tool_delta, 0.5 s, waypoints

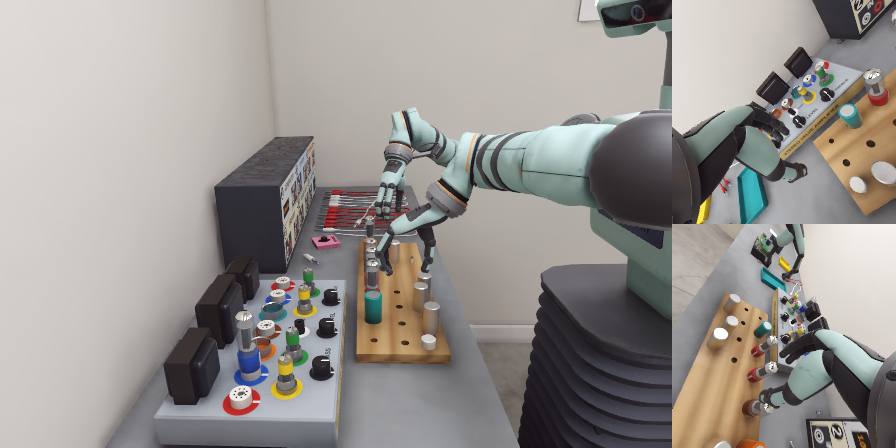R 116 308 904, -1 100 0, -54 -1 -84, 52, tips 13 7 105, 18 71 105, 3 72 106. L 106 308 625, -1 100 0, 100 1 -4, 46, tips 13 -10 104, 18 -68 106, 3 -68 105. Base. Camera 494, -1 35 94, 100 3 0

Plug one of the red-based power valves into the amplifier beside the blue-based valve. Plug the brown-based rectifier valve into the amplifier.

R489501506500501500500t500500500i500500500m500500500 L505490505499499500501t500500500i500500500m500500500 B566473499
